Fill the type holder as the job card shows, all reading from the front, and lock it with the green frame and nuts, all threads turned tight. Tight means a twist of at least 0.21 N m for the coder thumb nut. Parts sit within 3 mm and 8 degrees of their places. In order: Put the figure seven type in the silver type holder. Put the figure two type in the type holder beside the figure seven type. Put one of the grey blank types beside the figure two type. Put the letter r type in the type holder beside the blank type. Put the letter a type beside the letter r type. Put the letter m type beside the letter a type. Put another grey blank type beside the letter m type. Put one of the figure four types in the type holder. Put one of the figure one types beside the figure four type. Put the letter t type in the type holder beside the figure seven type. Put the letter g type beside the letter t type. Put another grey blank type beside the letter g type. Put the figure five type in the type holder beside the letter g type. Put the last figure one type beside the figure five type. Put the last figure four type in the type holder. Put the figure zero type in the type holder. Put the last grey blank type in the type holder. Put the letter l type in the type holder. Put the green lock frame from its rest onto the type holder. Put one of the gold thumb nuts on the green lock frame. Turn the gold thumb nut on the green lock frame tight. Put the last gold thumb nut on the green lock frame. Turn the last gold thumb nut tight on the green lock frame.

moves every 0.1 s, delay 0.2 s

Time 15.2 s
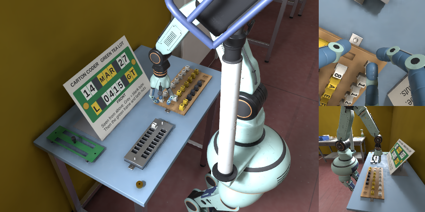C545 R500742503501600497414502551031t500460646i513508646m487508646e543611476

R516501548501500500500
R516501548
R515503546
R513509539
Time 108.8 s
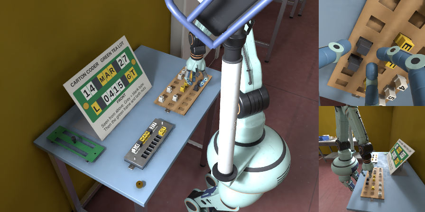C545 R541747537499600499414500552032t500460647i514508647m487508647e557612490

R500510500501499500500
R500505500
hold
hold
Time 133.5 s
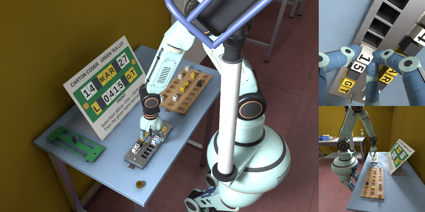C545 R490752449501600499415501553011t500475647i506504646m494504646e530614456

hold
Rt500487500i506504500m494504500
Rt500489499
Rt500490498i506504500m494504500
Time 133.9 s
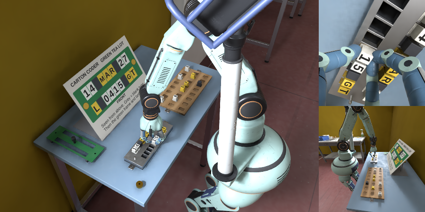C545 R490753449501600499415501553011t500475647i506504646m494504646e530614456

Rt500488499i506503501m494503501
Rt500494501i503501501m497501501
Rt500497501i501500501
Rt500502501
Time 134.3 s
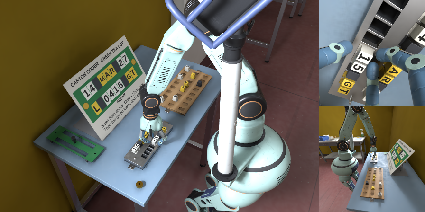C545 R490753449501600499415501553031t500460646i513508646m487508646e530614456

Rm500499500
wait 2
R500493500
R500486500
R502480504
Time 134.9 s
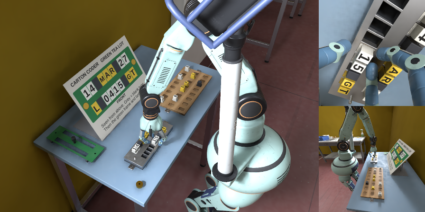C545 R490753449501600499415501553031t500461647i513508647m486508647e530614456

R504478511
R507484526
R511492540500500500500
R514497547
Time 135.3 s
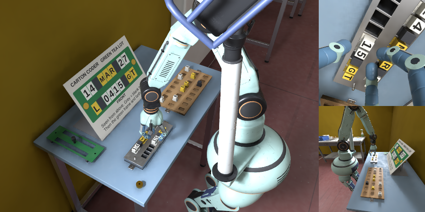C545 R491745451501600499415501553031t500461647i513508647m486508647e537610457

R516499551
R515500552
R515501552
R515501552
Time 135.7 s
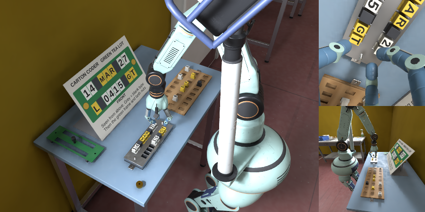C545 R497742471501600498415501553031t500461647i513508647m486508647e543608464

R516500553501499500500
R517500553
R516501552
R515501552
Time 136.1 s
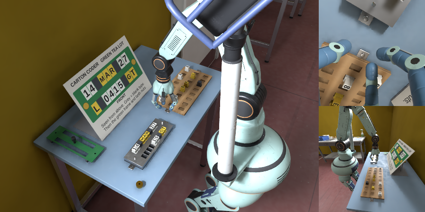C545 R503742494500600498415501552031t500461647i513508647m486508647e546609471

R515501552
R516500553
R516501552
R515501551
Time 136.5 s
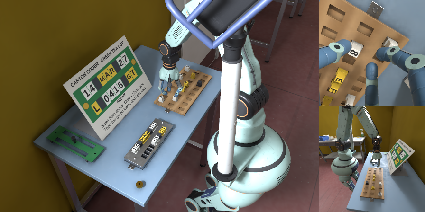C545 R510742517500600498414501552031t500461647i513508647m486508647e547611480

R515501553
R515502553
R515504550
R513509542
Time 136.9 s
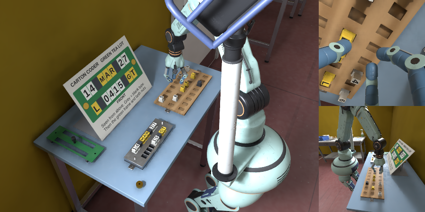C545 R517742540500600498414501552031t500461647i513508647m486508647e548616492

R509514530501499500500
R504517516
R502518506
R500515501
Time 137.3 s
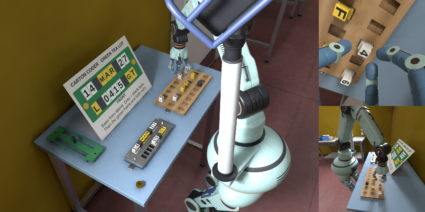C545 R522746558500600498414501551031t500461647i513508647m486508647e548623503

R500511500
R500506500
hold
hold
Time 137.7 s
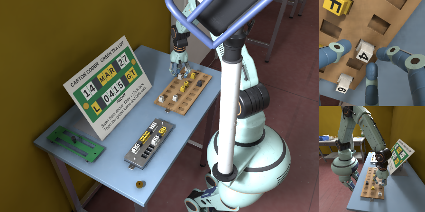C545 R522753560500600499414501551031t500461647i513508647m486508647e547627507

Rt500510500i492495499m507496499
Rt500514500
Rt500513500m507496499
Rm504498499
Rt500505499i497498498m504498499
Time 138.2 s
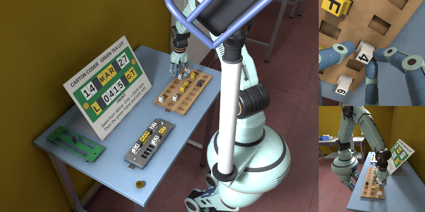C545 R522753560500600499414500551024t500465647i511506647m489506646e547627507

Rt500506498i496497497m506497498
Rt500508497i495496496m507495497
Rt500510497i493495496m508494496
Rt500511496i492494495m509493495
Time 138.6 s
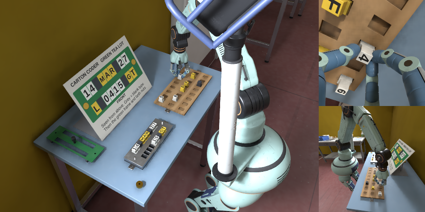C545 R522753560500600499414500551013t500473647i507504646m493505646e547627507

Rt500512496i491494494m509492494
hold
hold
R500492500
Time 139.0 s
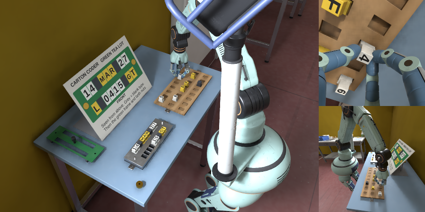C545 R522753560500600499414500551011t500475647i507504646m494504646e547627507

R500482499
R499474495
R496472489
R492480475
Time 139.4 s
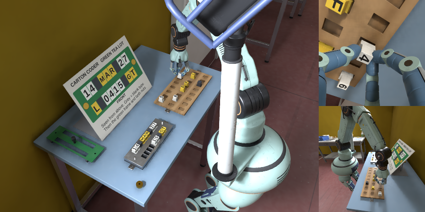C545 R522749560500600499414500551011t500475647i507504646m494504646e548625505

R488489461500500500500
R485496453
R484499450
R484500450
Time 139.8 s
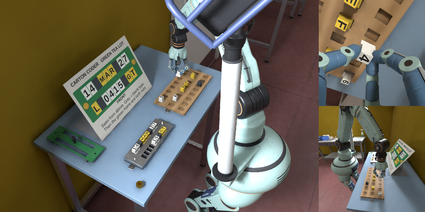C545 R519740549500600500414500551011t500475647i507504646m494504646e549618495

R484500449
R484500448
R484500448
R484499450
